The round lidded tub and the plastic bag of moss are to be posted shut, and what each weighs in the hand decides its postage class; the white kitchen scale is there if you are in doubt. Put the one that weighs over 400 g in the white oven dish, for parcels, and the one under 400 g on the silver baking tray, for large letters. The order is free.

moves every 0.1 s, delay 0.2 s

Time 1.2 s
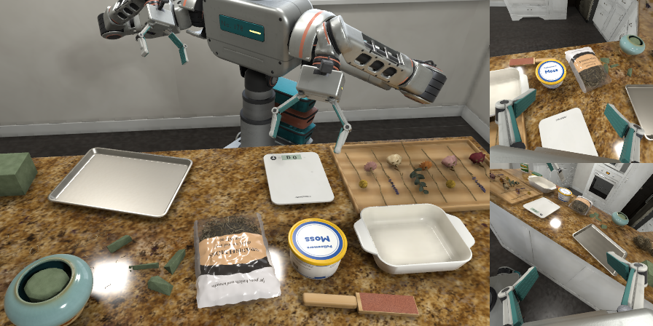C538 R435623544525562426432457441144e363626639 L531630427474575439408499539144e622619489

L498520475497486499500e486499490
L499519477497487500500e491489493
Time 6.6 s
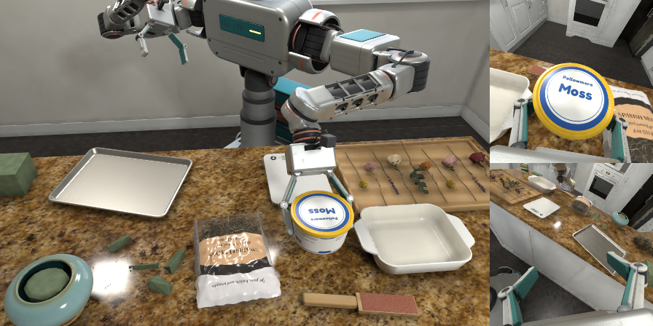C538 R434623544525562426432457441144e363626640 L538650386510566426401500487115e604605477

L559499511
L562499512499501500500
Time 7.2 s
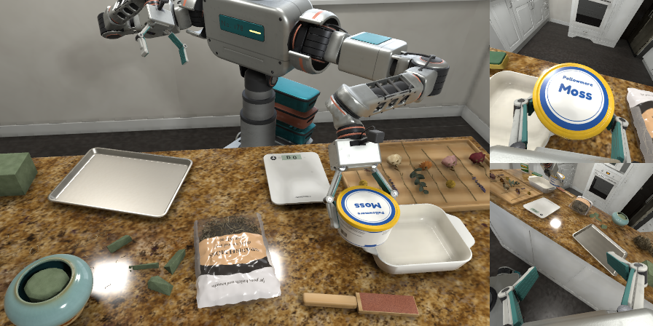C538 R434623544525562426432457441144e363626640 L565651390508566425401500489115e625615492

L555510510
L547520509500500500500
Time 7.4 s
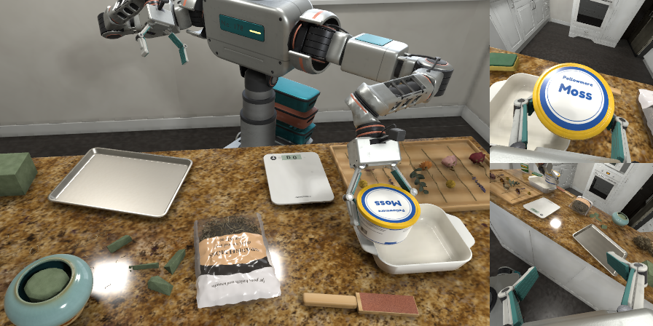C538 R435623544525562426432457441144e363626640 L576651392507566425400500490115e631620499

L531532507
L517537504e508513516
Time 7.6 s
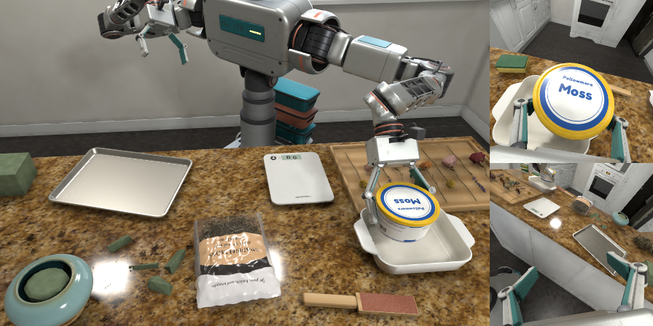C538 R435623544525562426432457441144e363626640 L586652394507566425400500491115e636625505

L505536502e503511508
L501529501e501507504
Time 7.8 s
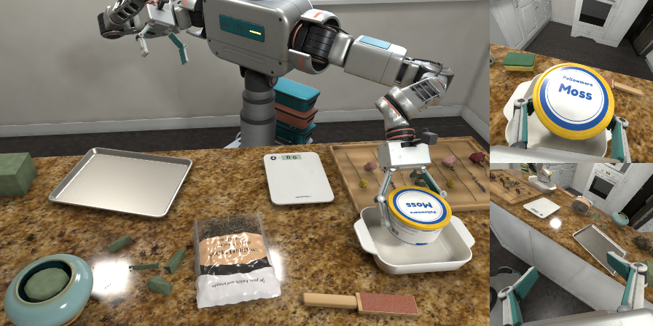C538 R435623544525562426432457441144e363626640 L593657395507566425400500491115e639628510

L500521501
L500515501
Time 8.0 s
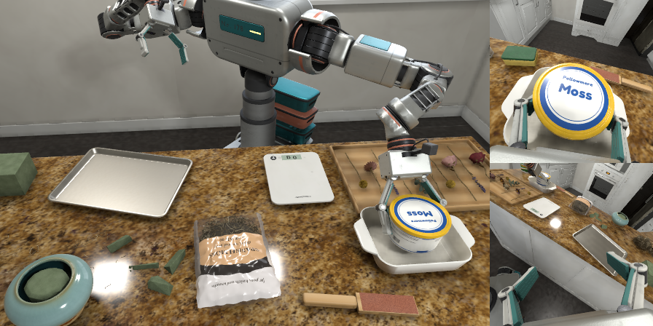C538 R435623544525562426432457441144e363626640 L594664395507566425400500491115e640630512

L499508501
L499503501
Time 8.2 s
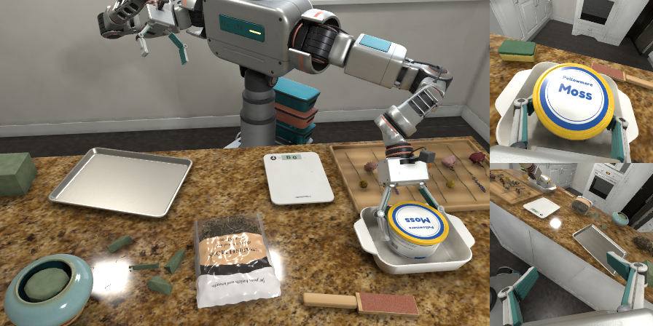C538 R435623544525562426432457441144e363626640 L594669395507566425400500490115e640630512

hold
hold
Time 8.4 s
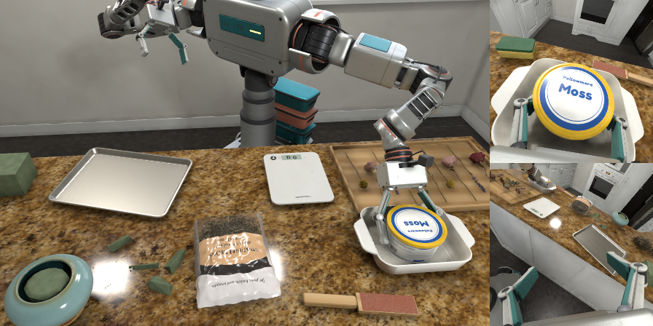C538 R435623544525562426432457441144e363626640 L594671395507566425400500491115e640630512

L500499501500500500500
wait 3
L500500500500500500522
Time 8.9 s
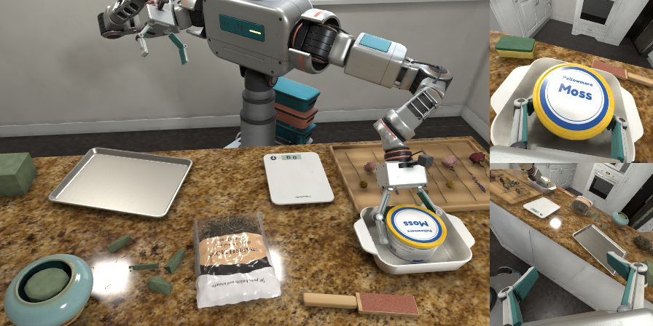C538 R434623544525562426432457441144e363626640 L594671395507566425400499491115e640630512

hold
hold
hold
